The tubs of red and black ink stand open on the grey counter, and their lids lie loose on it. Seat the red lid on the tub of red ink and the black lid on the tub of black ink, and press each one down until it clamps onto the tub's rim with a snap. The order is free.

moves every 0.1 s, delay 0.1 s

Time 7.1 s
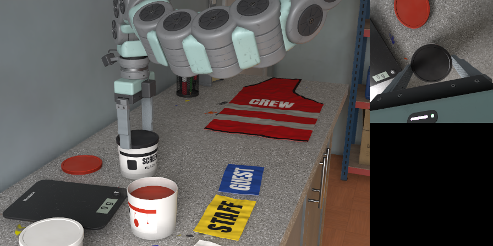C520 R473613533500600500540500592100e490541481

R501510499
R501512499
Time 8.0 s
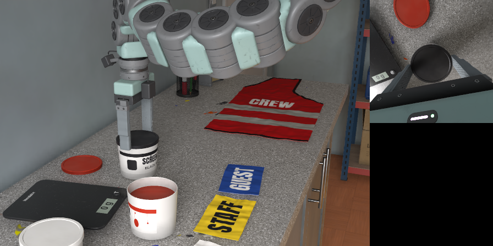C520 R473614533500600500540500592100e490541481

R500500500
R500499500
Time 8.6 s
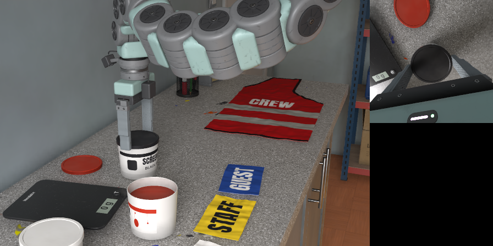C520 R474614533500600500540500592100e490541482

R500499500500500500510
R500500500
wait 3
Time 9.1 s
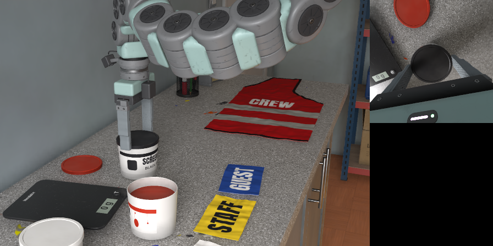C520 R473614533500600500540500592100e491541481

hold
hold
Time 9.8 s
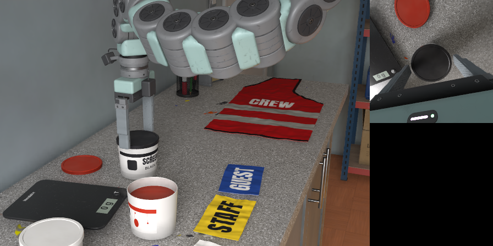C520 R473612533500600500540500592110e490540481

R476483508
R466490511
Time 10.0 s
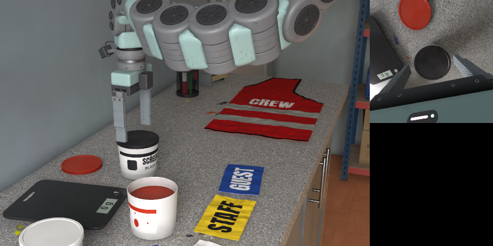C520 R470606534500600500540500592110e487536484

R463496512
R467498511
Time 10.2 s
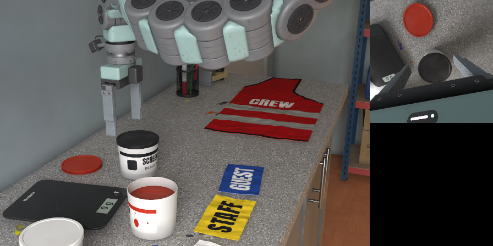C520 R462605537501600500540500592110e484535489

R475500507
R482500505
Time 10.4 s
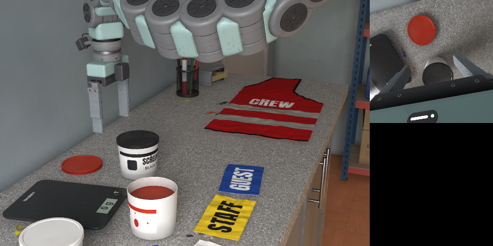C520 R457605538501600500540500592110e483534491

R491501503
hold
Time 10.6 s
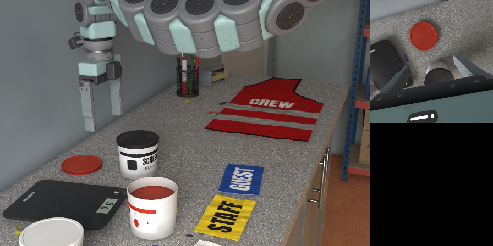C520 R453604540501600500540500592110e482534495

hold
hold
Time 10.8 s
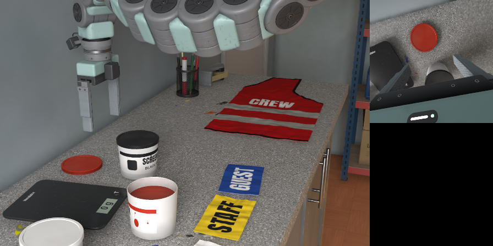C520 R453605540500600500540500592110e483534495

hold
B500493506
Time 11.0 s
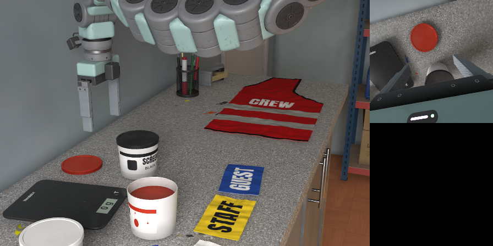C520 R453605540500600500540500592110e483534495

B501482516
R500500501 B502470528
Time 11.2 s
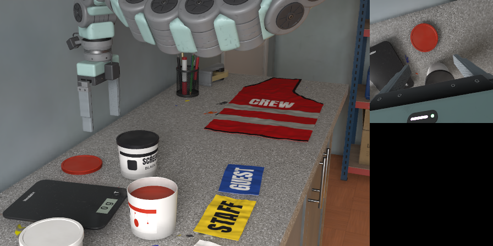C520 R452605540500600500539500592110e483534496

B504459538
B505449546
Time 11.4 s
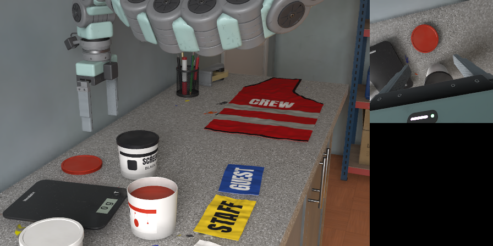C520 R451605541500600500535500593110e483534497

B506442553
B506438557
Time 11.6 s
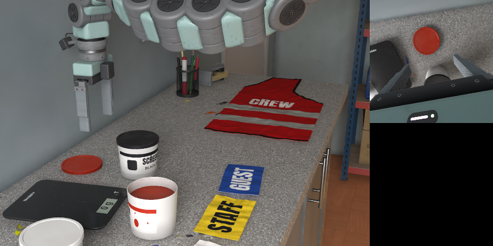C520 R449605542500600500529500596110e484534500

B506437558
B506438557
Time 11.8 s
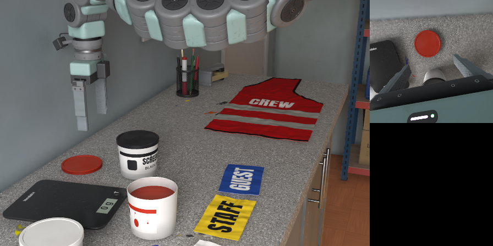C520 R446605543500600500520500598110e485534504

B506442554
B505449548
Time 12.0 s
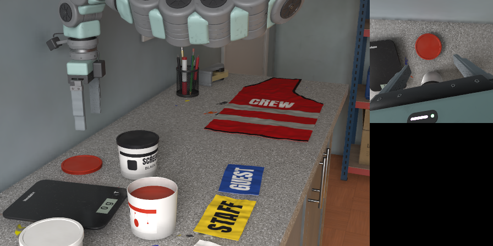C520 R443605544500600500512500599110e485534509

B504457540
B503467531
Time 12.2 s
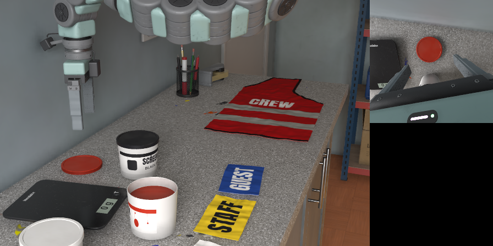C520 R440605544500600500504500600110e485534512

B502479520
B501491508
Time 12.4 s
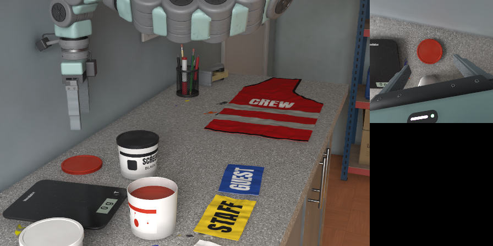C520 R438605544500600500498500600110e484534516

hold
hold
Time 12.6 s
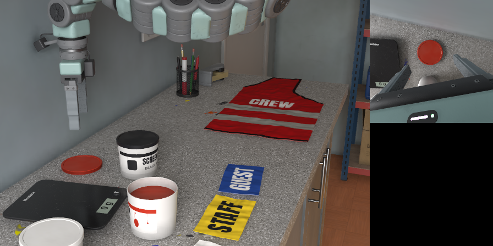C520 R438605544500600500498500600110e484534516

hold
hold
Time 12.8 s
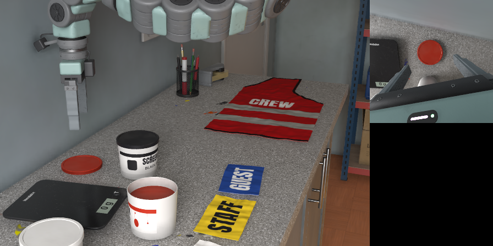C520 R438605544500600500498500600110e484534516

hold
R500506500
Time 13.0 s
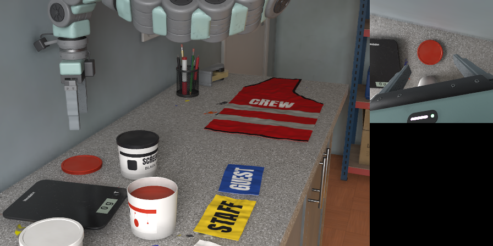C520 R438605544500600500498500600110e484534516

R500514499
R500523499
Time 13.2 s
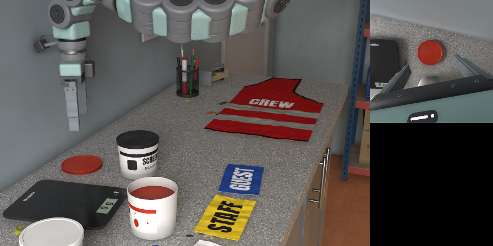C520 R438606544500600500498500600110e484534516

R499530499
R499536499
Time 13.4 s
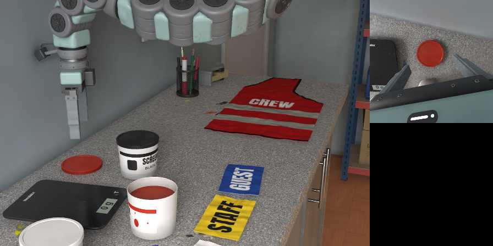C520 R438612544501600500498500600110e485537517

R499540498500499501500
R499537499
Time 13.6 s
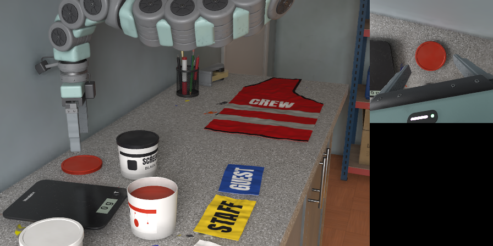C520 R438620543501600500498500600110e486541518

R498532499
R499524501
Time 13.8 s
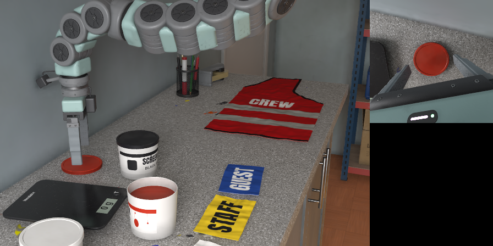C520 R438629543501600500497500600110e487547522

R499517501
R499508500
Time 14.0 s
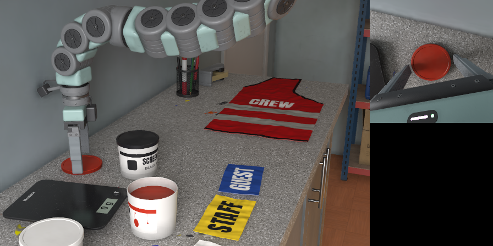C520 R438633543501600500497500600110e487548522

hold
hold
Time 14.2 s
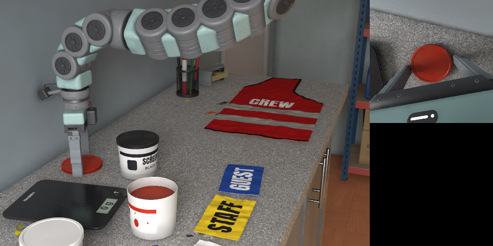C520 R438634543500600500497500600110e487549523

R500500500500500500460
R500500500500500500460
R500500500500500500460
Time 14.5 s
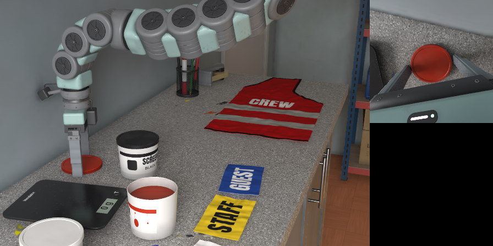C520 R438634543500600500497500600110e487549523

hold
hold
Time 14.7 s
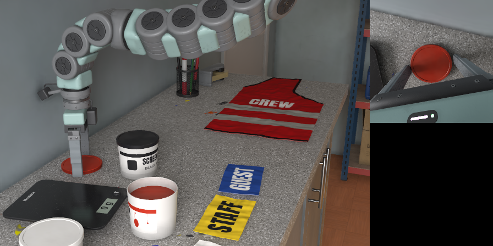C520 R438634543500600500497500600102e487549523

R499499500500500500460
R500499500500500500490
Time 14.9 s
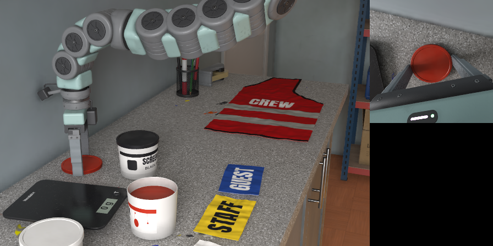C520 R438634543500600500497500600100e487549523

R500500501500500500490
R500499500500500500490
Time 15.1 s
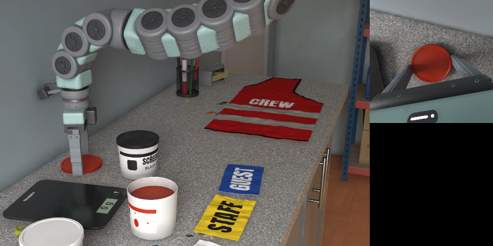C520 R437634543500600500497500600100e487549523

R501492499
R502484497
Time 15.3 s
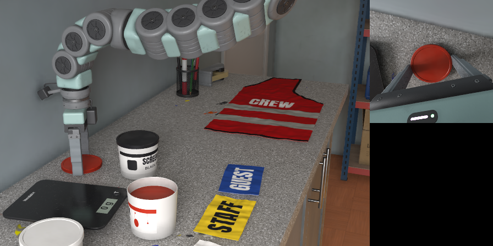C520 R437633543500600500497500600100e488548522

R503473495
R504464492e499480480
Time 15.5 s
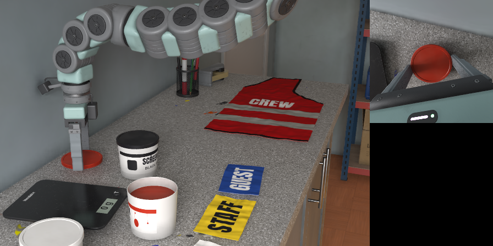C520 R438627542499600500497500600100e488546519

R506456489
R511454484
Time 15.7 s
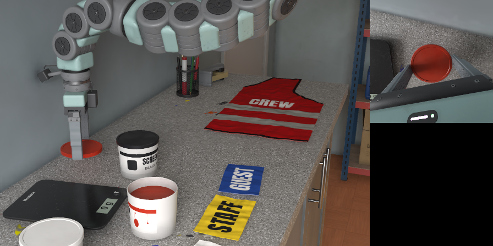C520 R439620541499600500497500600101e488544517

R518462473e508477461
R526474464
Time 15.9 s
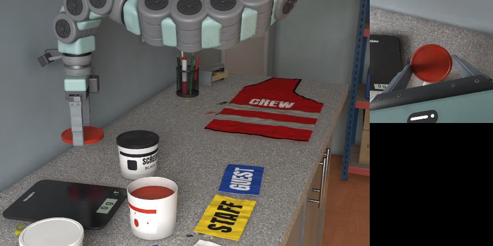C520 R441610537498600500497500600101e488539511

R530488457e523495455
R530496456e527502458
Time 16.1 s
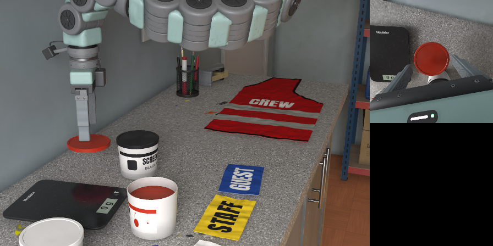C520 R447606529499600499497501600101e492535501

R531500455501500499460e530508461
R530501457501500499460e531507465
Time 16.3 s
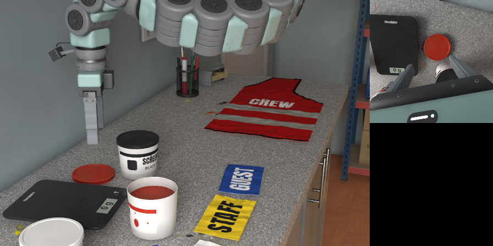C520 R455606517499600500497500600090e501536488

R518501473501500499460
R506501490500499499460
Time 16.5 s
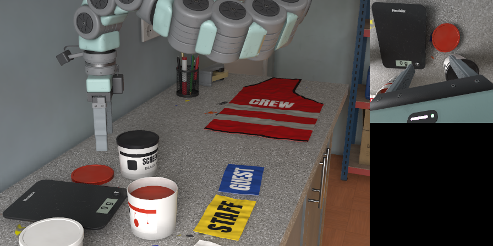C520 R459606511499600500497500600088e504537484

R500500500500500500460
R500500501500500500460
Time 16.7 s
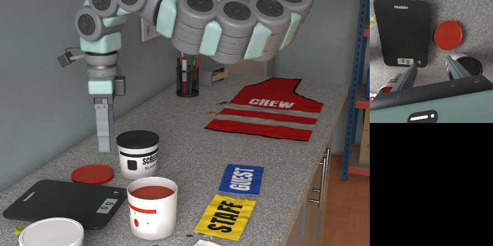C520 R459606510499600500497500600066e506537482

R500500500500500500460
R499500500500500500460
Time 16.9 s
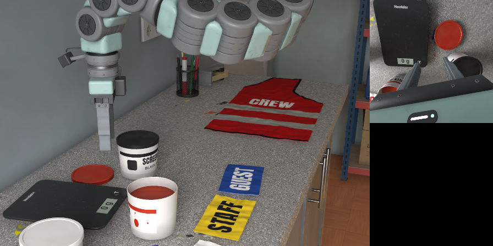C520 R459606510499600500497500600048e506537482

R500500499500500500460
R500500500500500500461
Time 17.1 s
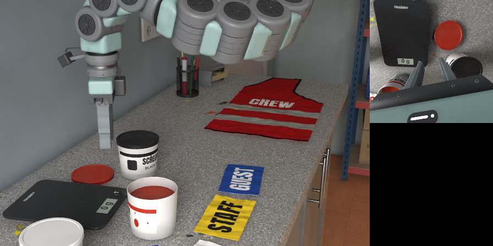C520 R459606510500600500497500600034e506537482

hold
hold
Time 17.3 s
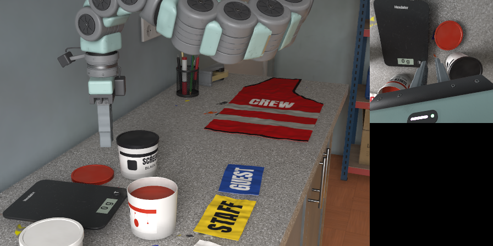C520 R459606510500600500497500600016e506537482

hold
R496503506500498500540
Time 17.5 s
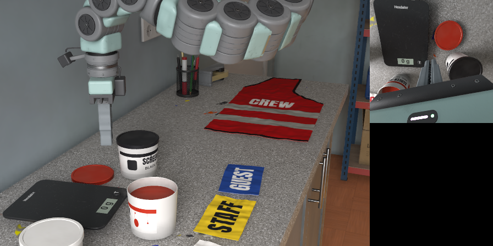C520 R459606510500600500497500600000e506537482

R492506511500496499540
R490508515500495499540
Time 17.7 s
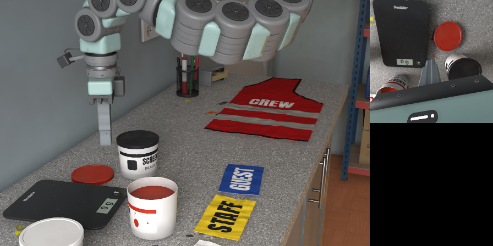C520 R458607512500600500494500600000e504538485

R489509515500494500540
R489510516500493501540
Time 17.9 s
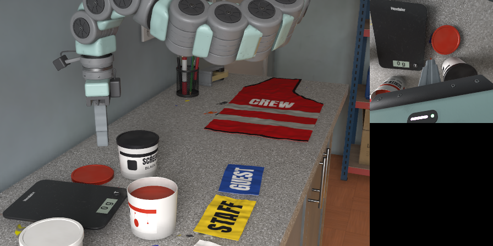C520 R455609515501600500490500600006e502539488

R488510516500492501540
R489511515499491500540
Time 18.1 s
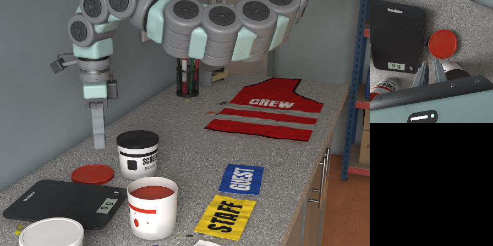C520 R453611519500600500484500599024e500541491

R490513514499491500540
R491515514500491500540e493504514
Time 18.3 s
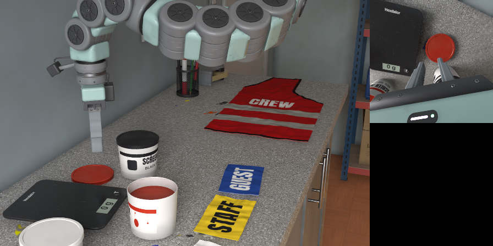C520 R451613521501600500479500598038e499542493

R492516512500492500540e494500511
R492516510500492501540e495503511
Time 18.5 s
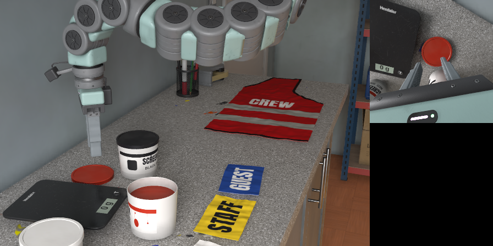C520 R449618525501600500471500596058e496543498

R493517510500493501540
R496518507500494501540
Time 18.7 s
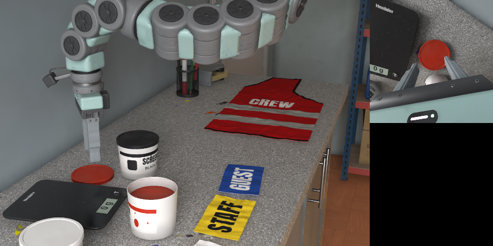C520 R448621527501600500466500594076e495544501

R496515505500496501534
R498508502
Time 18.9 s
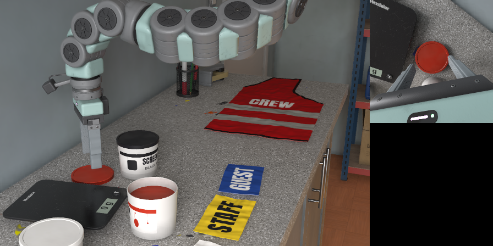C520 R447624528501600500464500593089e495546502

hold
hold
